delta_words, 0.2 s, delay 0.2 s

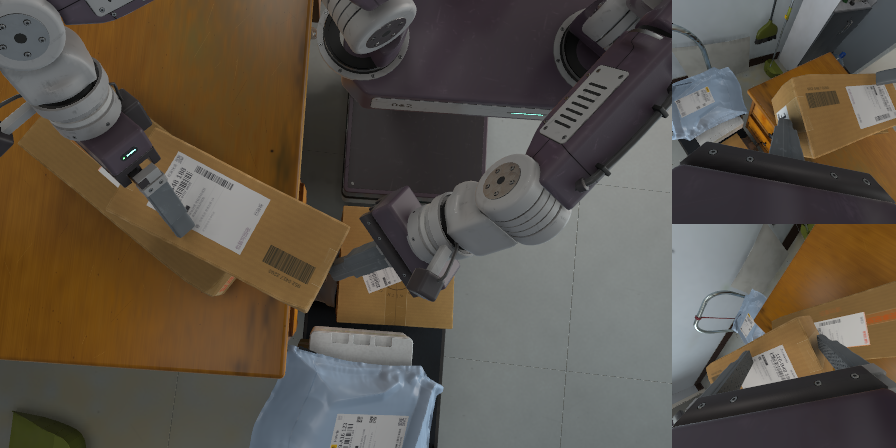R -215 636 88, 12 90 -42, -72 37 59, 110. L 13 683 3, -63 74 -24, -56 -22 79, 0. Camera 1704, 1 100 9, 100 -1 0

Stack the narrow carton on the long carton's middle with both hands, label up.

R left 83 down 6 away 51 cw 8 tipright 1 L left 106 down 4 away 29 cw 8 tipleft 2 open 1
